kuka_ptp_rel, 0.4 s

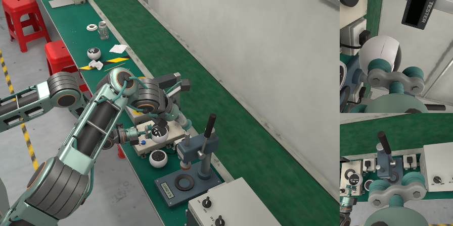R joints 142 14 60 71 65 -24 142, 670 -131 496, 61 9 -79, 16 -99 1, 40. L joints 112 -10 -8 99 -24 74 -102, 704 171 148, 98 -21 -4, 4 -1 100, 0. Torso joints 614. Camera 310 -742 1192, 34 64 -69, 89 -46 1

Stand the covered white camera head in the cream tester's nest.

R: PTP_REL {A1 -0.03, A2 0.21, A3 0.04, A4 0.28, A5 -0.06, A6 0.16, A7 0.08}
L: PTP_REL {A1 -5.31, A2 -1.17, A3 -18.01, A4 -3.79, A5 -13.40, A6 1.35, A7 3.81}
SET_torso({t1 0.9})
